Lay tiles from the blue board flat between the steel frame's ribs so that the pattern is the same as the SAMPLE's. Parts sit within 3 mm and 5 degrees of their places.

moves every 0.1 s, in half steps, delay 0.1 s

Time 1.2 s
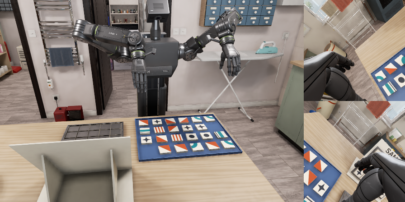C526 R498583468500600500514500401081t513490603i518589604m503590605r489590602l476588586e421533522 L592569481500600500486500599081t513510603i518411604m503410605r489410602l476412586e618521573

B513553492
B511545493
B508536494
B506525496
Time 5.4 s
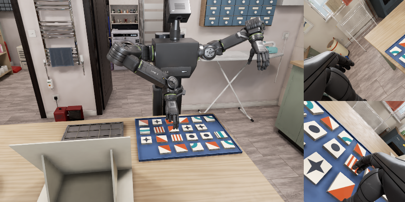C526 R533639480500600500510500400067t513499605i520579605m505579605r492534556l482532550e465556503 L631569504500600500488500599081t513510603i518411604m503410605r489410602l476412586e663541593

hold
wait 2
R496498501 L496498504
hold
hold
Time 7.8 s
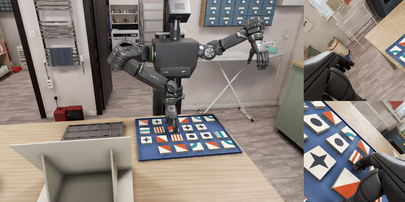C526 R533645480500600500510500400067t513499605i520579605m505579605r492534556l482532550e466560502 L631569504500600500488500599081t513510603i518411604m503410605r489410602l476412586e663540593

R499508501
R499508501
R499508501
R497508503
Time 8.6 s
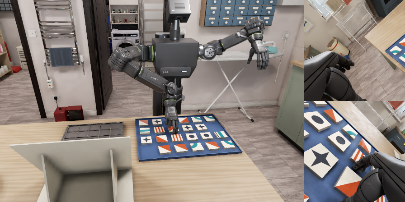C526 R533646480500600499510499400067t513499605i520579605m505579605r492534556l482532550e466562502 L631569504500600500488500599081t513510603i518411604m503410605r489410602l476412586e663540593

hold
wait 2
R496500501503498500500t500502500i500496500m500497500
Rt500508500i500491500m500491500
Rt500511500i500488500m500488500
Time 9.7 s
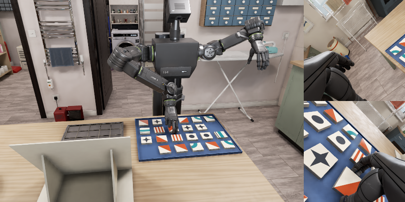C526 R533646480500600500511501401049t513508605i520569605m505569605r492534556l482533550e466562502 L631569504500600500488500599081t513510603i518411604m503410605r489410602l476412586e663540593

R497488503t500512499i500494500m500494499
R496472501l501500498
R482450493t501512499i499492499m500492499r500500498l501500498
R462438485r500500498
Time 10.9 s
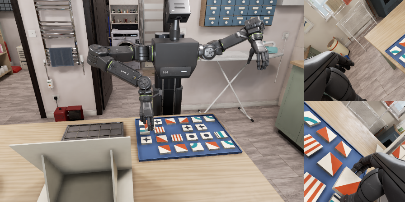C526 R499634466500600501512501401046t513509605i520567605m506567605r492534549l482533544e435562520 L631569504500600500488500599081t513510603i518411604m503410605r489410602l476412586e663540593

R357498443e448526561
R357500443r500501499l500501500e461516551
R357504443500498500500e470510541
R358506444e482510527
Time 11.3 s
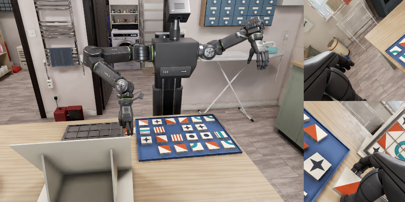C526 R473634455500600502512501401046t513509605i520567605m506567605r492535548l482534543e424566533 L631569504500600500488500599081t513510603i518411604m503410605r489410602l476412586e663540593

R370506447e489510517
R382512454r499501499l500501499e496506507
R408522465e501512496
R432532475e503518494
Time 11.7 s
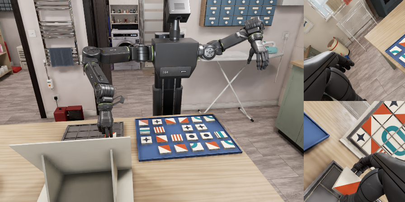C526 R454636447501600502513502401046t513509605i520567605m506567605r491536547l482535543e423568535 L631569504500600500488500599081t513510603i518411604m503410605r489410602l476412586e663540593

R462526485e501522496
Re503516494
R494504500497500500500
hold
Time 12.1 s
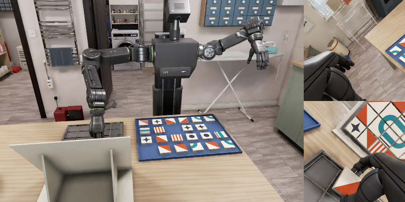C526 R449640444500600501512501401046t513509605i520567605m506567605r491536547l482535542e423570534 L631569504500600500488500599081t513510603i518411604m503410605r489410602l476412586e663540593

hold
hold
R501510501
R501520501500502500500
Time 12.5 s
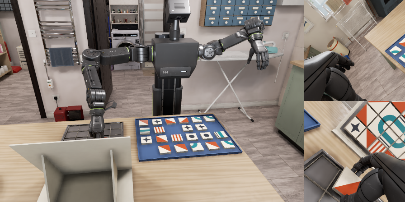C526 R449640445500600501513500401046t513509605i520567605m506567605r491536547l482535542e423571535 L631569504500600500488500599081t513510603i518411604m503410605r489410602l476412586e663540593

R500524503
R500520503
R500512503
hold
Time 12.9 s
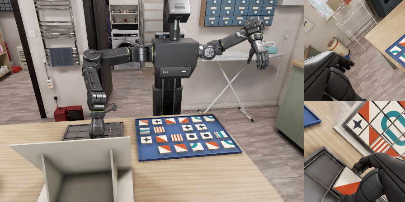C526 R449644445501600501512501401046t513509605i520567605m506567605r491536547l482535542e423572534 L631569504500600500488500599081t513510603i518411604m503410605r489410602l476412586e663540593

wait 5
R503498503
hold
hold
hold
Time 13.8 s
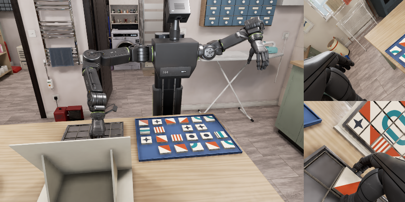C526 R449644445500600501512501401046t513509605i520567605m506567605r491536547l482535542e423572533 L631569504500600500488500599081t513510603i518411604m503410605r489410602l476412586e663540593

hold
R500500503t501506500i500497500m500497500
Rt499500500i500499500m500499500
Rt500499500i500501500m500501500
Rt500499500i500502500m500502500
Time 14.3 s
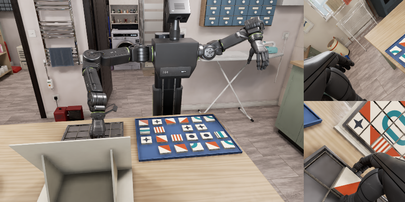C526 R449644445500600500512500401048t513507605i520568605m506568605r491536547l482535542e423572533 L631569504500600500488500599081t513510603i518411604m503410605r489410602l476412586e663540593

R500490503t500499500i500503500m500503500
R503478503t500498500i500503500m500503500
R521460507t500492500i500511500m500509500r500499503l500499503
R547446513499500501500m500509500
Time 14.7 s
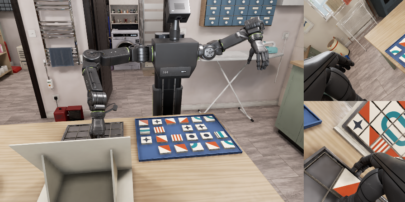C526 R450642445501600501512500401055t513505605i520572605m506572605r491536547l482535543e423571534 L631569504500600500488500599081t513510603i518411604m503410605r489410602l476412586e663540593

R589448524i500507500r500499506l501498505e506480491
R626458532t500498500r500499504l500499502e514476480
R653476539500502500500r500500503l501498503
R663490540r500500502l501499502
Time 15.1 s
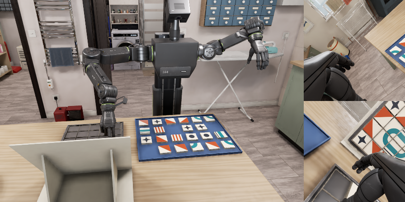C526 R464635448500600500512500401068t513499605i520579605m506579605r491534553l482533547e423569534 L630569504500600500488500599081t513510603i518411604m503410605r489410602l476412586e663540593

R666502540l501499502
R660516540500502500500r500500502e562498426
R629532535l500500501
R592546527
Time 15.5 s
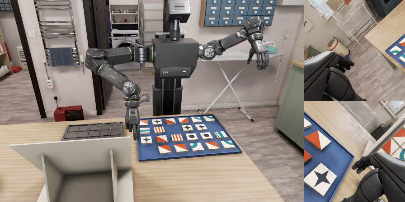C526 R490636455499600500510500401068t513499605i520579605m506579605r491534555l482532549e430568525 L631569504500600500488500599081t513510603i518411604m503410605r489410602l476412586e662540593

R550538515r500499501
hold
hold
hold
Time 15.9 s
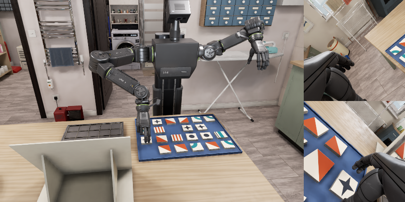C526 R499641457499600500510500400068t513499605i520579605m506579605r491533556l482532550e436570518 L631569504500600500488500599081t513510603i518411604m503410605r489410602l476412586e662540593

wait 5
R497500503
hold
R499500501
hold
hold
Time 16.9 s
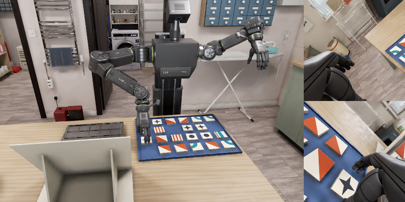C526 R498642457500600500510500400068t513499605i520579605m506579605r491533556l482532550e436570518 L631569504500600500488500599081t513510603i518411604m503410605r489410602l476412586e662540593

R499514501t500504500i500495500m500494500
R497528500t500509500i500489500m500489500
R497530500t500510500i500489500m500488500
R499524501t500509500i500496500m500495500
Rt500502500i500496500
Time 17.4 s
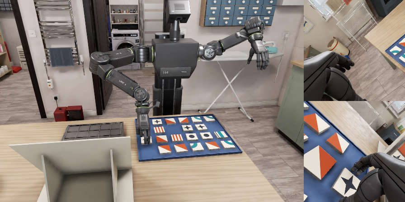C526 R498645457499600500510500400052t513506605i520570606m506570605r491533556l482532550e437572518 L631569504500600500488500599081t513510603i518411604m503410605r489410602l476412586e662540593

Rt500499500i500499500m500499500
Rt500503500i500496500m500496500r500501499
Rt501509499i499495499m499493499r500500497l501500498
Rt501511499i499494499
R499498501t501512499i499493499m500493499
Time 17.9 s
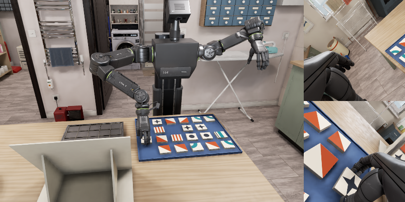C526 R498646457500600500510500401047t513508605i520568605m506568605r491534555l482532549e437572518 L631569504500600500488500599081t513510603i518411604m503410605r489410602l476412586e662540593

R499488501m500493499r500500498l501500498
R496472501t500512499i500493500r500500498
R480450497r500500498l500500498
R459436493
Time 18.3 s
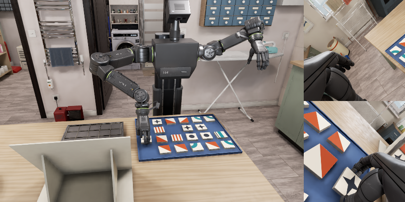C526 R498645457500600500510500400046t513508605i520567605m505566605r492533552l483532547e437572518 L631569504500600500488500599081t513510603i518411604m503410605r489410602l476412586e662540593

R426440489r500500498l500500498e459472544
R398452483e452480554
R373468478e448486564
R357480477r500501498l500501499e451498564
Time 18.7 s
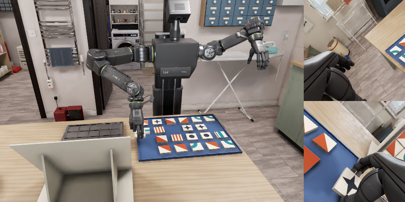C526 R489636455500600500510500400046t513508605i520567606m505566605r492533550l482532545e431568524 L631569504500600500488500599081t513510603i518411604m503410605r489410602l476412586e663540593

R350488475e458504560
R347492475500498500500e465506552
R349496477
R349496474
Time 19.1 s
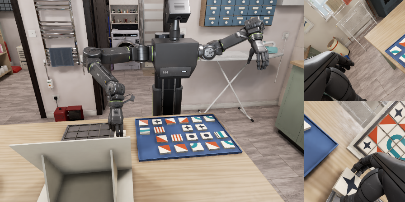C526 R466634451500600500510500401046t512508605i520567606m505566605r492534548l482533544e423568534 L631569504500600500488500599081t513510603i518411604m503410605r489410602l476412586e663540593

R349498474
R347498475
R347500475
R350502475499498501500
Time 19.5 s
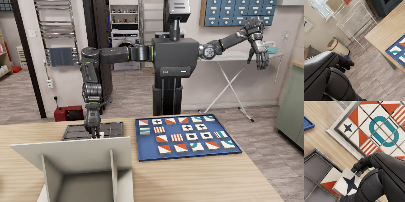C526 R441634446500600501511501401046t512508605i520567606m505566605r492534548l482533544e420570539 L631569504500600500488500599081t513510603i518411604m503410605r489410602l476412586e663540593

R361506478
R375512481
R402522485
R432532489
